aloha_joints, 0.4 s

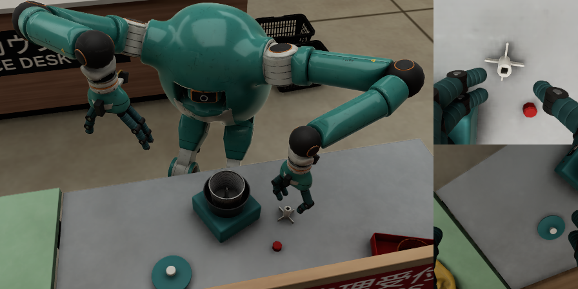R joints 154 59 -88 89 123 -100 -25, 493 -92 1030, 0 0 -100, 0 100 0, 126, tips 0 -75 146, 12 74 147, -12 74 147. L joints 131 106 -102 130 -81 77 105, 404 331 800, 1 0 -100, 56 83 0, 46, tips 0 37 146, 12 -27 147, -12 -26 147. Torso joints 310. Base. Camera 1041 297 1696, -65 -18 -74, -26 96 0
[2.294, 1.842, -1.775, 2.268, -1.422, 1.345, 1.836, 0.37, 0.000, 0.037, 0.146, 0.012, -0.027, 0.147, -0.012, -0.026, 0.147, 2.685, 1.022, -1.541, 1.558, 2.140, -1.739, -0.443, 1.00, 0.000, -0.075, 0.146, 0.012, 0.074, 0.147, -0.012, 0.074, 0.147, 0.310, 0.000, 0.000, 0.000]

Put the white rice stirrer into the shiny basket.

[2.281, 1.840, -1.779, 2.271, -1.435, 1.331, 1.841, 0.24, 0.000, 0.025, 0.145, 0.012, -0.018, 0.146, -0.012, -0.018, 0.146, 2.686, 1.022, -1.541, 1.558, 2.141, -1.739, -0.443, 1.00, 0.000, -0.075, 0.146, 0.012, 0.074, 0.147, -0.012, 0.074, 0.147, 0.310, 0.000, 0.000, 0.000]
